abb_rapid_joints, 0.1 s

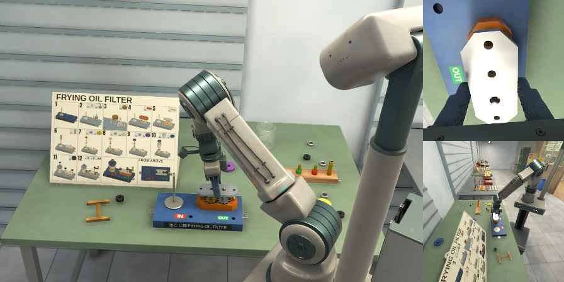R joints -5 48 -41 107 28 43 96, 468 -240 103, -17 -12 -98, 57 -82 0, 56. Torso joints 599. Base. Camera -195 785 1060, 47 -70 -54, -81 -58 4
MoveAbsJ [-4.7,48.2,-40.7,107.1,28.4,42.6,96.0], vmax, fine, tool0;
g_MoveTo 55.9;
Set_torso [599.4];
Set_base [0.0,0.0,0.0];

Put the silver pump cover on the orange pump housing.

MoveAbsJ [-3.9,49.7,-39.5,107.2,29.5,40.9,95.4], vmax, fine, tool0;
g_MoveTo 47.0;
